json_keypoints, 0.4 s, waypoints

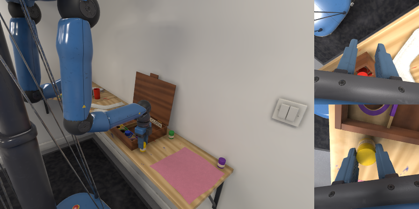R 343 -242 49, 0 0 -100, 98 18 0, 33. L 333 265 126, 0 0 -100, 84 55 0, 34. Base. Camera -229 -745 627, 74 54 -40, 61 -79 5
{"right": {"points": [343.4, -241.9, 169.4, 317.3, -246.9, 49.5, 369.3, -237.4, 49.4]}, "left": {"points": [333.1, 264.8, 245.8, 355.7, 279.7, 125.8, 310.3, 250.0, 125.8]}, "base": [0.0, 0.0, 0.000]}

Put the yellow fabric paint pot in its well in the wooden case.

{"right": {"points": [350.8, -200.1, 235.4, 329.4, -208.9, 115.6, 371.3, -192.8, 115.3]}, "left": {"points": [332.9, 264.9, 245.8, 355.6, 279.8, 125.8, 310.2, 250.1, 125.8]}}
